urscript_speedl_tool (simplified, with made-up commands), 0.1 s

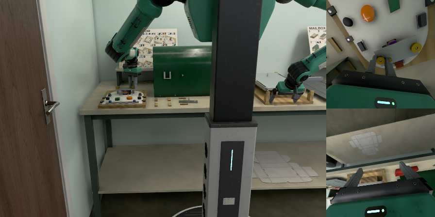R 589 438 1389, -1 81 59, -100 0 -2, 110. L -198 462 1812, 0 100 -1, -85 0 52, 25. Base. Camera 532, 0 32 95, 100 1 0

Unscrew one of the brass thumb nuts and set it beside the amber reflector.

right: speedl(in_tool([0.000, 0.000, 0.000, 0.00, 0.00, 0.00]), a=5)
right: rq_move(0)
left: speedl(in_tool([-0.001, -0.001, 0.000, -0.06, 0.05, -2.17]), a=5)
left: rq_move(222)
set_base([0.000, 0.000, 0.00])
